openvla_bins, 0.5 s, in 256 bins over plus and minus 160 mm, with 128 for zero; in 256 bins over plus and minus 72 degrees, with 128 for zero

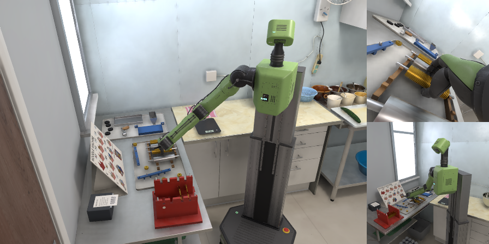R -142 185 1943, -3 69 73, -20 -72 67, 37, tips 15 21 124, 24 73 125, 7 73 125, -10 40 66. Base. Camera 1973, -3 -87 -49

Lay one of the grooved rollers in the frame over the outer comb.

128 128 128 128 128 128 77 129 133 127 128 125 128 128 124 127 128 128 128 128 128 128
